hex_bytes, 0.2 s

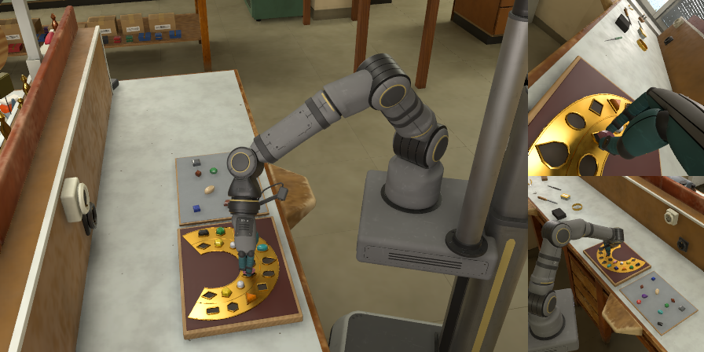R -51 772 777, -1 100 -1, -9 -1 -100, 2, tips 13 28 105, 13 48 106, 6 37 55. Base. Camera 808, -1 57 82, 100 3 0

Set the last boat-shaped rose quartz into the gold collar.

7FE7FA83A808803810FE1800800800800800800800800800800800800
